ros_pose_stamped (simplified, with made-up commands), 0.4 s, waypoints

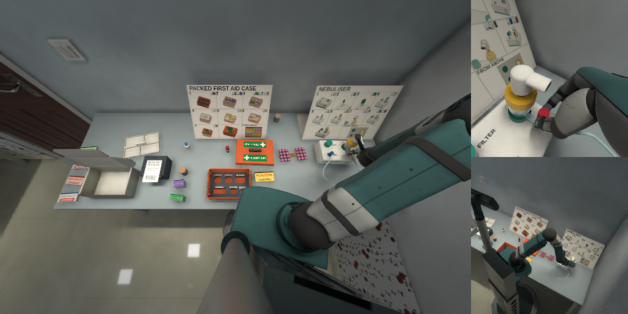R 489 -272 121, 39 20 -90, 39 -92 -3, 5, tips 16 32 124, 16 58 125, 6 45 62. Base. Camera -4 190 822, 38 12 -92, 29 -96 0
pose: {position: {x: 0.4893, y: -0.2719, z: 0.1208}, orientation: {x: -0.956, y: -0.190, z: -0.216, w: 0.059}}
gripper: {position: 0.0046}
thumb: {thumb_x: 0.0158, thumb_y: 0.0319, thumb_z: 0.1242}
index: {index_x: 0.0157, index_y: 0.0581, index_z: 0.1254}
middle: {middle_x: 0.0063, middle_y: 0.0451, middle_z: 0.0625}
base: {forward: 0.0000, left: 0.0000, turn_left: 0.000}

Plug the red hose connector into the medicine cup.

pose: {position: {x: 0.4888, y: -0.2727, z: 0.1115}, orientation: {x: -0.956, y: -0.189, z: -0.215, w: 0.058}}
gripper: {position: 0.0000}
thumb: {thumb_x: 0.0201, thumb_y: 0.0558, thumb_z: 0.1152}
index: {index_x: 0.0197, index_y: 0.0369, index_z: 0.1163}
middle: {middle_x: 0.0063, middle_y: 0.0451, middle_z: 0.0624}
